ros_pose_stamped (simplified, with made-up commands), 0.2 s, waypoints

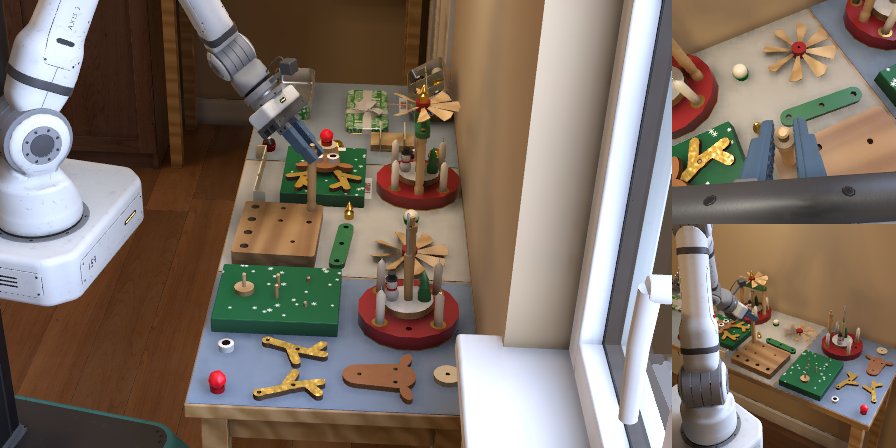R 468 257 143, 71 -12 -69, -17 -99 0, 16. Camera 940 -1465 1052, -21 84 -51, 97 25 2
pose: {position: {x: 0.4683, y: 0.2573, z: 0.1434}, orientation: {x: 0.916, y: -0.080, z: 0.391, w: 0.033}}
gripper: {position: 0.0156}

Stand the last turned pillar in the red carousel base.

pose: {position: {x: 0.4738, y: 0.2461, z: 0.1677}, orientation: {x: 0.917, y: -0.080, z: 0.390, w: 0.031}}
gripper: {position: 0.0099}
